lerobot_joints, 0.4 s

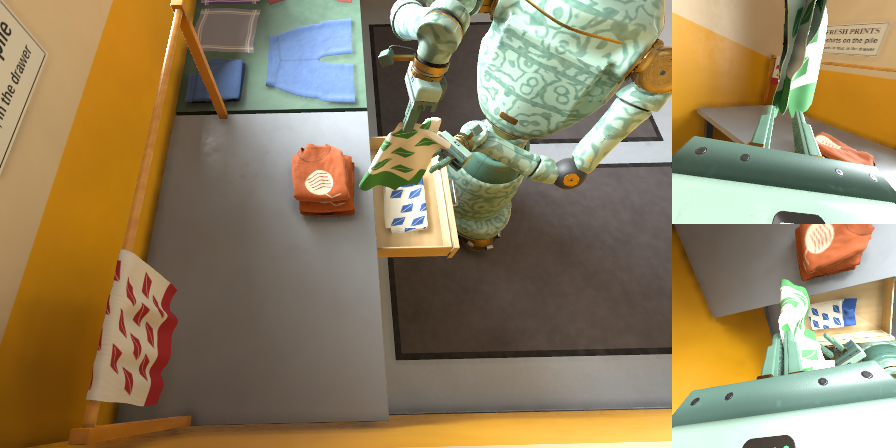R joints 107 16 -58 66 127 -143 -29, 611 -127 1219, 30 4 -95, -73 -64 -26, 3. L joints 39 4 -74 96 -47 -76 107, 517 -80 1000, 96 -19 22, -20 -98 0, 26. Torso joints 312. Base. Camera 1126 105 1896, -31 -27 -91, -64 77 -1
{"right_j1.pos": 106.8, "right_j2.pos": 15.6, "right_j3.pos": -58.2, "right_j4.pos": 65.6, "right_j5.pos": 127.1, "right_j6.pos": -143.5, "right_j7.pos": -29.0, "right_grip.pos": 3, "left_j1.pos": 39.4, "left_j2.pos": 4.4, "left_j3.pos": -74.4, "left_j4.pos": 95.7, "left_j5.pos": -46.8, "left_j6.pos": -76.4, "left_j7.pos": 107.4, "left_grip.pos": 23, "t1.pos": 311.9, "forward.pos": 0.0, "left.pos": 0.0, "turn_left.pos": 0.0}

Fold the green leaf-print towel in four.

{"right_j1.pos": 106.8, "right_j2.pos": 15.6, "right_j3.pos": -58.2, "right_j4.pos": 65.6, "right_j5.pos": 127.1, "right_j6.pos": -143.4, "right_j7.pos": -29.0, "right_grip.pos": 0, "left_j1.pos": 41.2, "left_j2.pos": 2.3, "left_j3.pos": -77.8, "left_j4.pos": 82.2, "left_j5.pos": -63.6, "left_j6.pos": -78.7, "left_j7.pos": 126.3, "left_grip.pos": 20, "t1.pos": 311.9, "forward.pos": 0.0, "left.pos": 0.0, "turn_left.pos": 0.0}
